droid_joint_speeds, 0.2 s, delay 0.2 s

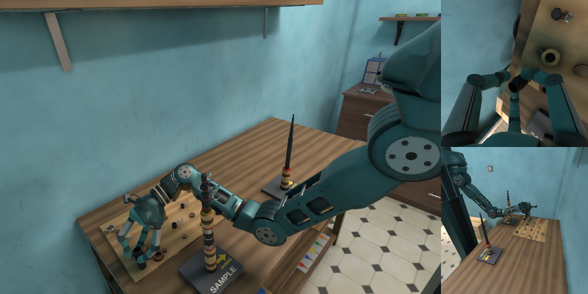R joints -8 30 81 65 -75 132, 560 254 67, 0 58 -82, -40 -75 -53, 24, tips 0 -17 151, 19 11 152, -19 11 152. Torso joints 563. Base. Camera 110 446 625, 53 -69 -49, -80 -60 -3

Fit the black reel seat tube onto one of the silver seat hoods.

[0.00, 0.06, 0.13, -0.04, -0.08, 0.17, 0.94, 0.000, 0.000, 0.000, 0.000, 0.000, 0.000, 0.000, 0.000, 0.000, 0.000, 0.000, 0.000, 0.00]
